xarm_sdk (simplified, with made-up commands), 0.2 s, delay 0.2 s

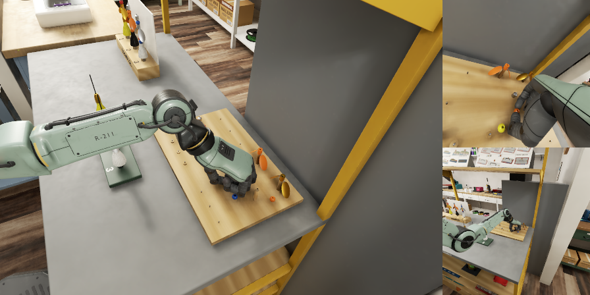R 713 -271 12, 1 -1 -100, 66 -75 2, 1, tips 22 41 129, 24 69 131, 8 53 89, -14 49 79. Base. Camera 408 -552 570, 48 51 -72, 77 -64 6
arm.set_servo_cartesian([713.1, -271.1, 12.2, 178.9, -0.1, 41.0])
arm.set_gripper_position(9)
arm.move_thumb(22.4, 40.6, 129.2)
arm.move_index(24.3, 69.3, 130.9)
arm.move_middle(7.8, 52.5, 89.1)
arm.move_ring(-13.6, 48.7, 79.4)
base.move(0.0, 0.0, 0.0)

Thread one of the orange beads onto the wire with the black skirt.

arm.set_servo_cartesian([712.7, -271.0, 15.2, 179.0, 0.0, 41.0])
arm.set_gripper_position(1)
arm.move_thumb(22.4, 45.7, 126.2)
arm.move_index(25.3, 64.2, 127.9)
arm.move_middle(7.8, 52.5, 85.1)
arm.move_ring(-13.6, 48.7, 75.4)
